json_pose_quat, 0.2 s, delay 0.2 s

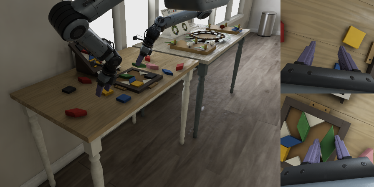R 433 -94 87, 37 28 -89, 61 -79 0, 39. L 343 288 65, 39 7 -92, 19 -98 0, 60. Base. Camera -481 926 603, 58 -66 -48, -76 -65 -2
{"right": {"position": [0.433, -0.094, 0.087], "rotation": [0.075, -0.920, -0.311, -0.225], "gripper": 0.039}, "left": {"position": [0.343, 0.288, 0.065], "rotation": [0.019, -0.975, -0.094, -0.200], "gripper": 0.060}, "base": [0.000, 0.000, 0.000]}

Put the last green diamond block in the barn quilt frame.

{"right": {"position": [0.370, -0.052, 0.084], "rotation": [0.091, -0.897, -0.374, -0.216], "gripper": 0.029}, "left": {"position": [0.353, 0.403, 0.064], "rotation": [0.025, -0.971, -0.126, -0.204]}}
